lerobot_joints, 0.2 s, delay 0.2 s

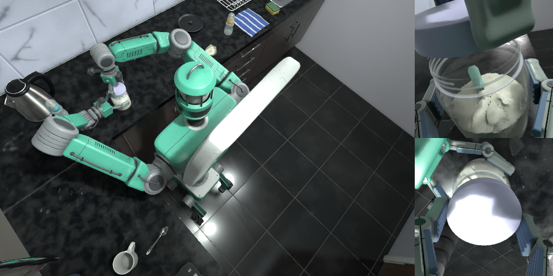R joints 112 -6 94 67 -70 -99 -132, 466 94 178, 0 0 -100, 46 -89 0, 76. L joints 136 21 14 113 72 -60 30, 468 92 107, 3 -98 -18, -100 -4 1, 85. Torso joints 220. Base. Camera -222 361 1113, 20 -36 -91, -75 -65 10
{"right_j1.pos": 112.5, "right_j2.pos": -5.9, "right_j3.pos": 94.0, "right_j4.pos": 67.3, "right_j5.pos": -70.0, "right_j6.pos": -99.5, "right_j7.pos": -131.8, "right_grip.pos": 65, "left_j1.pos": 136.0, "left_j2.pos": 20.7, "left_j3.pos": 13.6, "left_j4.pos": 113.2, "left_j5.pos": 71.8, "left_j6.pos": -59.9, "left_j7.pos": 29.6, "left_grip.pos": 73, "t1.pos": 219.7, "forward.pos": 0.0, "left.pos": 0.0, "turn_left.pos": 0.0}

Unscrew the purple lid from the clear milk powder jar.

{"right_j1.pos": 112.4, "right_j2.pos": 3.2, "right_j3.pos": 89.7, "right_j4.pos": 80.5, "right_j5.pos": -68.2, "right_j6.pos": -94.3, "right_j7.pos": -129.3, "right_grip.pos": 57, "left_j1.pos": 134.5, "left_j2.pos": 24.8, "left_j3.pos": 7.8, "left_j4.pos": 109.8, "left_j5.pos": 65.0, "left_j6.pos": -65.0, "left_j7.pos": 30.6, "left_grip.pos": 65, "t1.pos": 220.3, "forward.pos": 0.0, "left.pos": -0.1, "turn_left.pos": 0.0}
